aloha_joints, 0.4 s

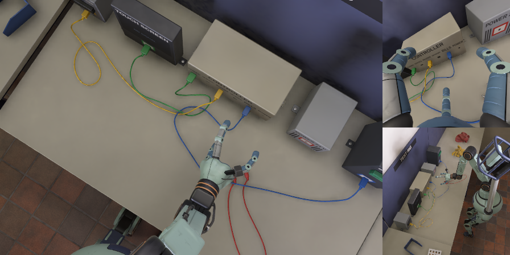R joints 14 28 139 -18 -57 151, 516 -70 151, 89 3 -45, -36 -56 -75, 128, tips 0 -72 147, 62 36 147, -62 36 147. Torso joints 290. Base. Camera 391 -10 1184, 10 6 -99, 54 -84 0
[0.243, 0.486, 2.419, -0.315, -0.996, 2.642, 0.90, 0.000, -0.072, 0.147, 0.062, 0.036, 0.147, -0.062, 0.036, 0.147, 0.290, 0.000, 0.000, 0.000]

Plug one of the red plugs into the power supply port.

[0.198, 0.439, 2.414, -0.099, -0.804, 2.372, 0.71, 0.000, -0.062, 0.147, 0.048, 0.027, 0.147, -0.048, 0.027, 0.147, 0.290, 0.000, 0.000, 0.000]
